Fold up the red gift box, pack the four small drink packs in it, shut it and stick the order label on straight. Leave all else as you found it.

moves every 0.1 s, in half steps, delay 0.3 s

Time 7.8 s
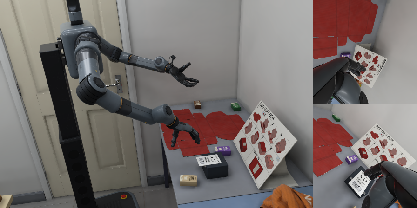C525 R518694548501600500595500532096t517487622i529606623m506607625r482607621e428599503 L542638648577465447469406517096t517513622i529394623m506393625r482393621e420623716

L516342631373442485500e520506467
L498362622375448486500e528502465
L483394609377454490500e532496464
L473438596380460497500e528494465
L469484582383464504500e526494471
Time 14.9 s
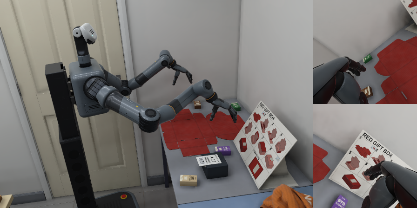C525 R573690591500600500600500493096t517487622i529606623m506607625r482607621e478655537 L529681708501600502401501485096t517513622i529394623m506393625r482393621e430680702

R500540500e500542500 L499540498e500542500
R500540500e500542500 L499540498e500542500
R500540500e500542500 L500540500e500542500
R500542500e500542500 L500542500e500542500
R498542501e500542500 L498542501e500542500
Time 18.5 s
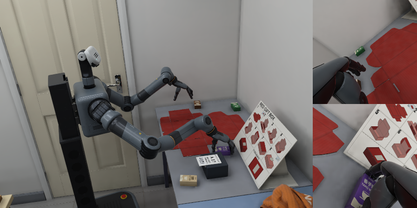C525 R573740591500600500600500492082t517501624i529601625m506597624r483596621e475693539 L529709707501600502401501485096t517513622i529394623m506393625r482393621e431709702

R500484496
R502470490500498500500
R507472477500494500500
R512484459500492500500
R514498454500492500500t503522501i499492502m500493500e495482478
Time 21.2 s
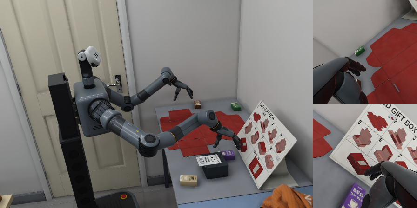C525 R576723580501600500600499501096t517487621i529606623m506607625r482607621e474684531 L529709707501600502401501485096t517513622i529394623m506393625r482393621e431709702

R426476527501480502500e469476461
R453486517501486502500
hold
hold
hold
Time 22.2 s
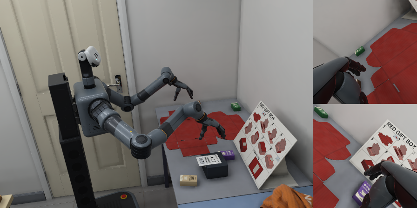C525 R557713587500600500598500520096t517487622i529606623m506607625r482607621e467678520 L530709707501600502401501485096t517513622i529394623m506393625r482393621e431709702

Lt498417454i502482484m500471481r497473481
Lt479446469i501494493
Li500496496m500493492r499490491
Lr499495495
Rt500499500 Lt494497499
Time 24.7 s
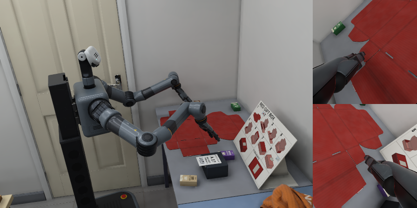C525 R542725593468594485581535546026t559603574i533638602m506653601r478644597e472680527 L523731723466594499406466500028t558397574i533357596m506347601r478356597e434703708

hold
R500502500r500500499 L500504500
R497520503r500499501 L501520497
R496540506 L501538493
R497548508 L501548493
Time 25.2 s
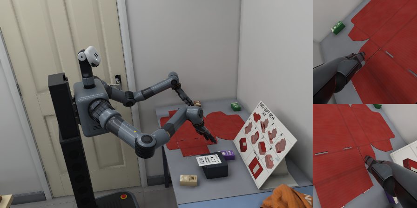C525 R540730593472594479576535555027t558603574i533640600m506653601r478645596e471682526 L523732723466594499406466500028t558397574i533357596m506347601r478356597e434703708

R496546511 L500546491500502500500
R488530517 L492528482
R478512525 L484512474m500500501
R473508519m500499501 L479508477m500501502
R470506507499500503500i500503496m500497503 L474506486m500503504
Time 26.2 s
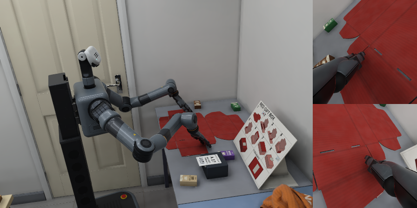C525 R532740598474595481577533554029t558603574i533641599m506655598r478644597e467687525 L517742716468595500405468500030t558397574i533357596m506343597r478356597e425713705

R431504459i500503497m500496505 L431504459m500506507
R432504452m500495506 L432504452m500507508
R434504446498500505500i500502497m500495506 L436504446m500508509
R441504439i500502497m500494507 L442506440
R452504432498502505500 L451506436m500507508
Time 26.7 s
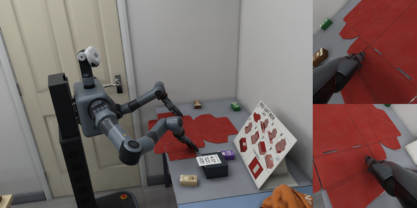C525 R512740590475595481577532555028t558603574i533641599m506655599r478644597e454678511 L497742708469595500405469500030t558397574i533357596m506344598r478356597e408724702

R464504440498500505500e469388494 L465506441m500507508e479508492
R475504450m500494506e461466491 L476508447m500507508e490500507
R481504454e447526480 L483508453e497500503
R487504462m500494506e461524487 L489508466
Rm500494506e492498497
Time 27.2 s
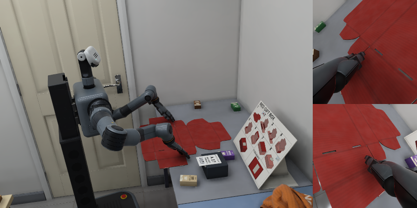C525 R499740574475595481577532556028t558603574i533641599m506654600r478644597e442652504 L483741692469595500405469500028t558397574i533357596m506347601r478356597e397729696

Rm500494506 L498508496m500507507
Rm500494507
R498500496m500495506 L500504500
R507470490 L507472506m500507507
R516436486 L515436513
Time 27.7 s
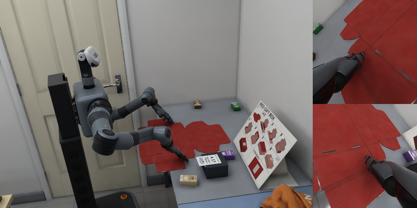C525 R497740568474595481577532556027t558603574i533641599m506652602r478644597e433656500 L482741686470595500405470500028t558397574i533357596m506347601r478356597e396729697

R513444490m500501499 L512444512m500499500
R503474497m500504495 L502476505m500495495
Rm500505495 Lm500495494
Lm500497496
hold
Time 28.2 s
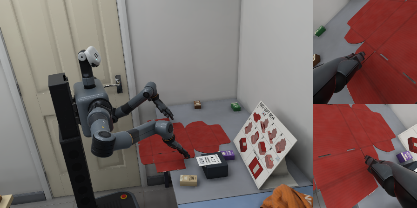C525 R499731565473594480576533555025t558603574i533641599m506648607r478644597e430658500 L484732687467594499406467501026t558397574i533357596m506353607r478356597e403727698

hold
Rm500500499 B497500503
B485500514
Rm500500499 L498500501 B469499529
R494496501 B457498542
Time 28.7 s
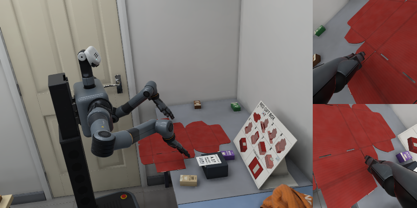C525 R499730565472594480576534555028t558603574i533641599m506653602r478644597e431658500 L483732687466594500406466501028t558397574i533357596m506347601r478356597e404727698

L489494500 B451498546
B452498543
B461499535
B476499521
hold
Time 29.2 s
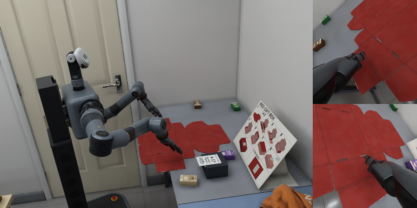C525 R488730573475594477569534563028t558603574i533641599m506653601r478644597e428657500 L458732692467594496406466490028t558397574i533357596m506347601r478356597e378727693

R505504502 L507504501
L507504501
hold
hold
hold
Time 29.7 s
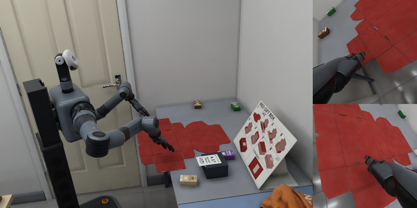C525 R480730576477594475565534568028t558603574i533641599m506653601r478644597e426658499 L443732693467594493407466483028t558397574i533357596m506347601r478356597e362727689

hold
R531502506504480509500 L497518488519508485500
R555502510510462517500 L490532478535518471500
R552496509511466515500 L487532477529524467500
R537492503509478511500i500502498 L486528484517526470500
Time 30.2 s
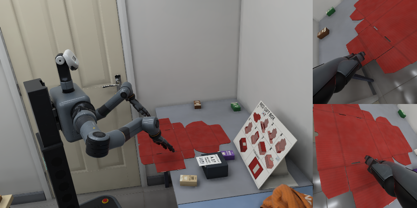C525 R480730576477594475565534568028t558603574i533641598m506653601r478644597e425658499 L443732693467594493407466483028t558397574i533357596m506347601r478356597e363727689

R528492503509482509500i500502497 L485526487511526471500
R527496506508478514500 L480530485503534468500
R531498506508474518500i500502498 L471536485495546465500
R541494512507466525500i500499500 L465540490485550467500
R548490518508456532500i500499501 L459538497479550472500
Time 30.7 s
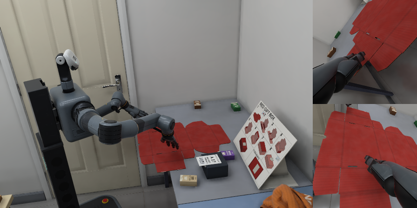C525 R491730578471592475539535585028t558603574i533643597m506653601r478644597e439651507 L441740690496598519400496499028t558397574i533357596m506347601r478356597e339729690

R554490522507452534500 L458534499478544479500
R556492521503450536500 L458530499479538488500
R548492520499454531500e580516618 L458528499481534493500
R541490519495462524500e566486606 L456526500480532496500
R537490514496468515500e551478593 L447528500482530499500
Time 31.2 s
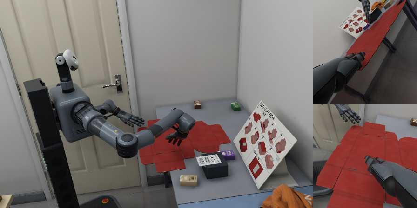C525 R502728581457585469498533594028t558603574i533643596m506653601r478644597e454676521 L433749686529596502412526539028t558397574i533357596m506347601r478356597e310716696

R535494510496472511500e537474586 L442528498484530503500
R538498511496474506500e535460592 L459518497488524503500
R544498515496472500500e529452603
R555494519501474482500e518454578 L498500501
R565498521508478464500e508466532
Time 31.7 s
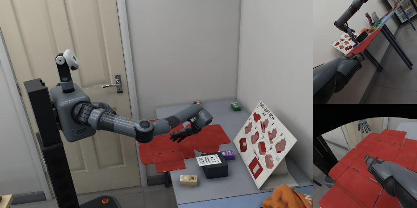C525 R513725586454574451458530586028t558603574i533643597m506653601r478644597e471675551 L419757684530593479428537558028t558397574i533357596m506347601r478356597e303699710

R558506516514488450500e499476459
R544514511518500443500e491482407
R536516506520508443500e476488388
R527518506520512443500
R516508506516510458500
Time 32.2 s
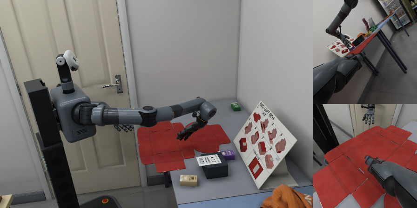C525 R528726591481583447448537577028t558603574i533643597m506653601r478644597e475665563 L417758684528593475430538561028t558397574i533357596m506347601r478356597e303699711

R504502505
R500502504
R501500502502500499500
R500500500
hold
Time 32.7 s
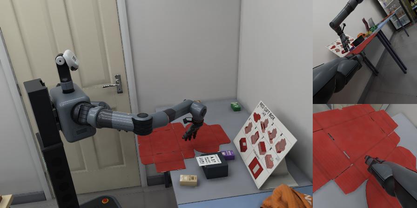C525 R536729593513590459470543585028t558603574i533643597m506653601r478644597e470662542 L417757684528593475430538561028t558397574i533357596m506347601r478356597e303699711

R497520499 L501528487499498498500
R499548498 L503568468497496497500
R502558490 L513574446497498497500
R505548482 L524556428498502496500
R504530485m500499502 L535532416498506496500
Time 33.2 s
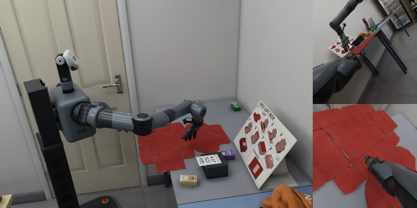C525 R536730593513591460471542586028t558603574i533643597m506653601r478644597e469663542 L417760682529592475430538561028t558397574i533357596m506347601r478356597e304700710

R500524491 L542516409499508498500
L550504407499510498500
R500518500m500494508 L554496410500512500500
L554488412500512500500e559546460
Rm500493509 L557482413500510500500
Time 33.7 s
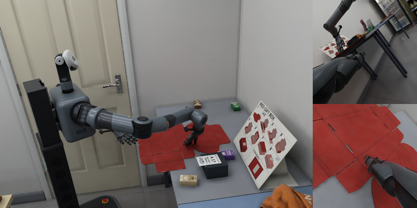C525 R537739591513592464471539587031t558603574i533643597m506658595r478644597e469667542 L425773662530591472433541562028t558397574i533357596m506347601r478356597e312714702

Rm500492510 L557478417501510502500
Rm500491511 L556474420501512502500
Rm500490511 L549454434500508500500
R499516498m500489512 L540430453
Rm500489512 L536414473499500498500e538510483
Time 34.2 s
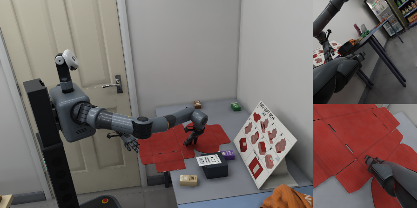C525 R537739591513593465470538588031t558603574i533643597m506657596r478644597e469667542 L440769638527591469440541569028t558397574i533357596m506347601r478356597e330726693

Rm500490511 L539408489497500497500e542504490
R499518494487502499500m500490511 L548408498e553500500
Rm500490512 L554414504497500499500e566494505
Rm500489512 L564422506497500499500e575490506
Rm500487513 L575430506497500499500e582486502
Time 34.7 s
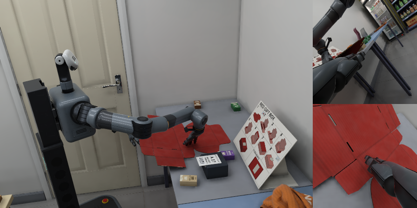C525 R537739592513593465470537588030t558603574i533643597m506655598r478644597e469667542 L451750626526591467443542571028t558397574i533357596m506347601r478356597e344729688

Rm500489512 L585440508497500499500e586480501
Rm500487513 L592450509497500497500
Rm500487514 L596462509r500498497
Rm500486515 L598474508497498497500e583454518
Rm500485515 L598488508497498497500r500498497e577444529
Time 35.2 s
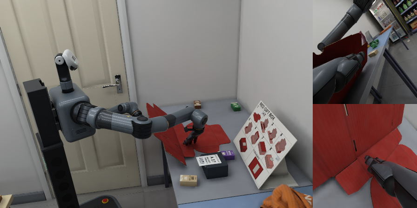C525 R536738592513593466471537588029t558603574i533643596m506655599r478644597e469666541 L469729628527590465444544570028t558397574i533357596m506347601r478357599e365726689

Rm500486514 L590500510e568446520
L528504505r500497497e517482514
Rm500486514 L446504498500498500500
Rm500485515 L399516491501498502500r500498498
R499518492m500484515 L390530490503498503500r500499499
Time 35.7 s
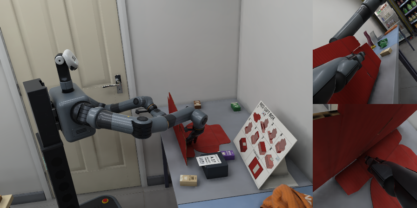C525 R536738592513593466471536588029t558603574i533643596m506654600r478644597e469666541 L494723630529588463446547570028t558397574i533357596m506347601r478357598e387713694

L397548490
L406562490502500505500
L412570500502502505500
L418576513504502505500
R497506499 L425578528r500501502
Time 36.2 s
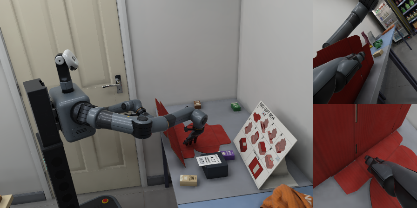C525 R536738592513593466471537588028t558603574i533643596m506653601r478644597e469667542 L471729629529589465444546569028t558397574i533357596m506347601r478354595e368721698

R493486514 L430580540502500505500r500502502e412494518
R493462514 L439580545e424486517
R496438506m500491508 L448584545e439480521
R499420503m500503498 L454588545503502501500e454480521
R499416503m500512489 L458588543
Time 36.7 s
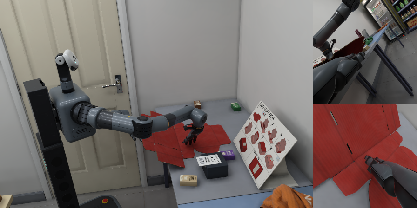C525 R536737594513592464471538588025t558603574i533643596m506647608r478644597e469666542 L449749633526591467443542571028t558397574i533357596m506347601r478355596e343723701

R501440502m500513488 L474562529501500502500
R500476500 L491526513
R502496499m500504496
hold
B500500499
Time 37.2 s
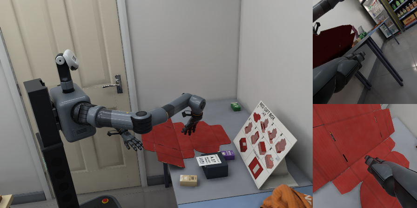C525 R535718595514591460471542586026t558603574i533643596m506649606r478644597e469659541 L437770644526591468443541571028t558397574i533357596m506347601r478356597e331719705

B497500492
B491500477
R498500496 B484501458
R496498491 L498498495 B480501444
B482501445
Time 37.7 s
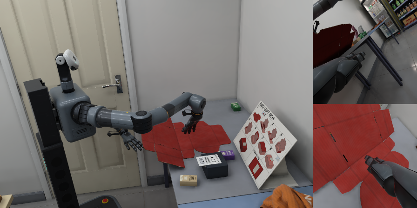C525 R535718594513591460471542586028t558603574i533643596m506653602r478644597e469658541 L437771644525591468443540572028t558397574i533357596m506347601r478356597e331719706

B488501459
hold
R504504509 L502504505
R504502509
L499500503
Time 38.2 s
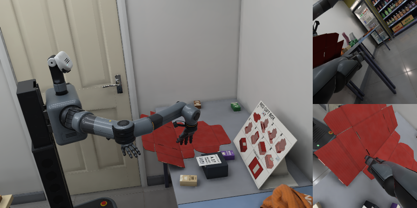C525 R523718562507591459485542589028t558603574i533643596m506653602r478644597e450658520 L434770627520592465455540580028t558397574i533357596m506347601r478356597e338719704

hold
hold
hold
R472504539503506501500 L504502533503488501500
R442508575504510500500 L508504567505474502500
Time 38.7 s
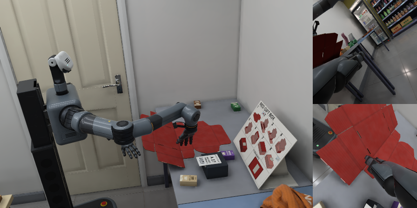C525 R523718563507591458485542589028t558603574i533643596m506653602r478644597e450659520 L434771628520592465455540580028t558397574i533357596m506347601r478356597e338719705

R429508589504512500500 L507506578503468503500
R429508589507512501500 L507506574503472503500
R432510588507512501500e498498496 L505504544503482503500
R433510585507512501500 L502502514503494501500
R432508588507512501500
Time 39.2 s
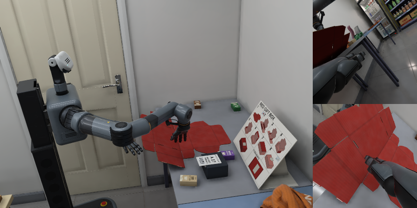C525 R513719576504592460490540591028t558603574i533643597m506653602r478644597e448659518 L435772639523593470442538572028t558397574i533357596m506347601r478356597e332717705

R434514582507510501500
R456534553504506500500
R479554521
R490564507
R492562506
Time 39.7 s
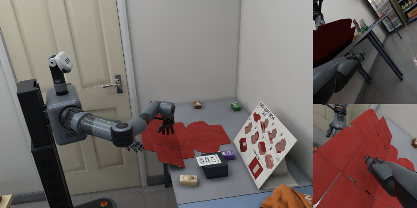C525 R494722599500594465501535594028t558603574i533643597m506653602r478644597e449661519 L436772645524593474436536568028t558397574i533357596m506347601r478356597e329717705

R491554504500500500500
R493546499
R497540493
R498540486m500500499e497506497
R497536488m500498502
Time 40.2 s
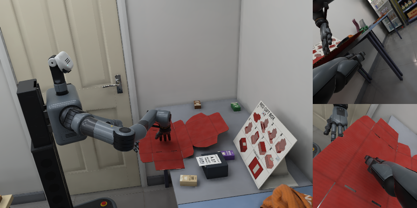C525 R490738603499594466502534594028t558603574i533643596m506653602r478644597e449668521 L436772645524593474436536568028t558397574i533357596m506347601r478356597e329717705

hold
Rm500494508 L503502503
Rm500493509
Rm500492510
Rm500491511r500499502
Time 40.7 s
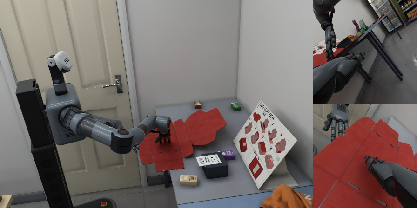C525 R490742601501596472502528596032t558603574i533643596m506659593r478645596e447669518 L435772645525593474437536569028t558397574i533357596m506347601r478356597e329716705

Ri500499501m500491512 L503502503
Ri500499501m500490512 L505502502
Rm500490513r500497503
Rm500489513r500496504
Rm500489514r500497503
Rm500487515r500500499
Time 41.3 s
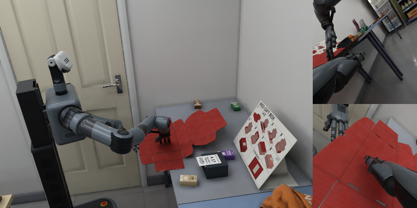C525 R490742602501596473502527596031t558603574i533642597m506658594r478644597e447669518 L436772645525593474437536568028t558397574i533357596m506347601r478356597e329716705

Rm500486515 L504488505
Ri500501500m500486515r500501498 L505464511
Rm500486515 L505448511501500502500
Rm500484517r500501499 L505442506e497494508
R502524490482498513500i500500499m500483517 L508440503501500502500
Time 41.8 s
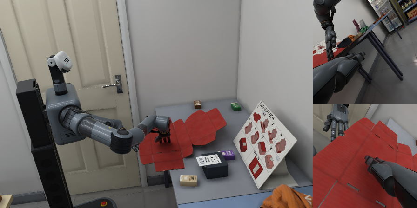C525 R490742602502596473502527596030t558603574i533642597m506657597r478643598e447669518 L436771645525593474437536568028t558397574i533357596m506347601r478356597e329716705

R511522491480496524500i500501498m500483518 L512438501503500501500
R516522493482494532500i500501499m500482518 L521438502503500501500r500498497
R518524492481494535500i500500501m500481518 L530444504501500502500r500497497
R518526492481494535500i500499501m500480519r500499501 L541450503501500502500
R520526491479494536500r500499502 L550456504
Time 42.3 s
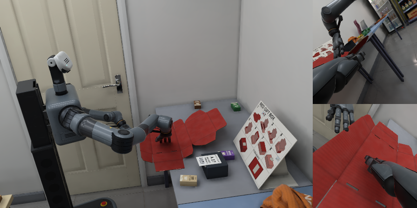C525 R491742602496596473498527596030t558603574i533643596m506656597r478644597e448669520 L437756647523594475436534569028t558397574i533357596m506347601r478358599e329714708

R513528490478496530500m500480518 L560466506502500499500r499491490
R503528492480498518500r500499502 L567480507r499490488
Rr500497503 L567494507501498502500r499490489
Rr500498503 L562506507
Rr500497503 L557508514494502496500r500496495
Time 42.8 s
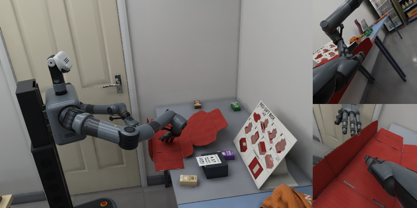C525 R495741602473592473485524596028t558603574i533643596m506653601r478646595e454673532 L446743648521595478436531570028t558397574i533357596m506347601r479361603e341713711

R498530490r500497504 L548500524483510488500r500498497e521496502
R491530489477502497500r500498502 L540482545480508485500r500499499
R480528489478506479500m500484515r500496504 L528468571489492490500r500503503
R471526489478510466500r500497504 L524474581497478488500r501504505
R466524487478512462500m500484515r500497504 L531498578501472473500r500504505
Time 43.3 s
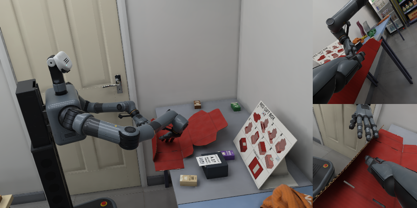C525 R495741603472592473484523596028t558603574i533643596m506652602r478646595e454674533 L461741651524593472440537571029t558397574i533357596m506347601r478351592e353713711

R470522492480508470500r500498502e488478474 L543520580506466469500
R481522493m500483515r500500499e502488499 L549528583509458476500
Rr500502497e508502512 L555530587510454489500
L558530585510452502500
L565530580506456517500
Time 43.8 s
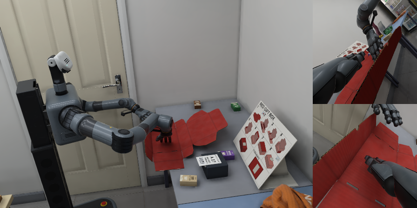C525 R491741602497596473501527596029t558603574i533643596m506653601r478643599e448668519 L468737670544586474438550560028t558397574i533357596m506347601r478355596e346713712

L571530580502464528500e583514465
L579532572499480536500e608480497
Rm500484515 L584534559495502542500e629442523
L577530544496522539500e636422524
L565522523497536528500e630416505
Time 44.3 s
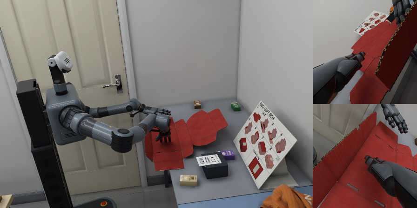C525 R490741603501596472504528596028t558603574i533643596m506653601r478644597e448667518 L485746696545589500415542532028t558397574i533357596m506347601r478356597e356721701

L547512507498536516500
L524504500499520507500
hold
hold
hold
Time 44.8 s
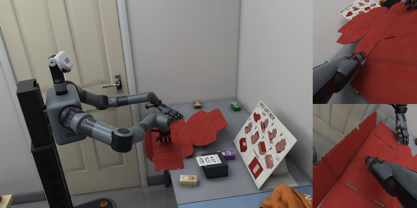C525 R491741602501596472504528596029t558603574i533643596m506653601r478644597e448667518 L502753706516598492415518549028t558397574i533357596m506347601r478356597e389702704

hold
R493522490485496505500
L500502500
hold
hold
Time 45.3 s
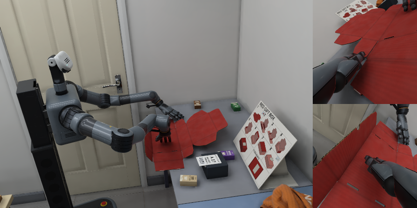C525 R490741603501596472504528596029t558603574i533643596m506653601r478644597e448667518 L503753706515598491416518551028t558397574i533358596m506347601r478356597e391701703

hold
L514504472500504500500
Rm500483516 L520504452501506502500
Rm500483515 L495488465506504508500
L464470479511504515500i500499499
Rm500486512 L454452490512502517500
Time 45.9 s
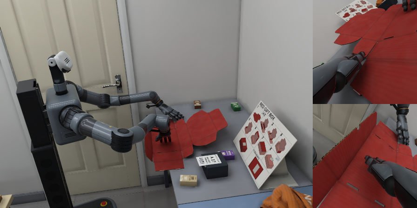C525 R490741603501596472503528596028t558603574i533643596m506653601r478644597e448667518 L503753704515598491416518551028t558397574i533358597m506347601r478356597e392701703

Rm500487512 L457442482509502516500i500499499
Rm500487511 L466438469509502516500
Rm500488511 L478436457510502517500
Rm500489510 L493442442511500519500
L504454432513500518500
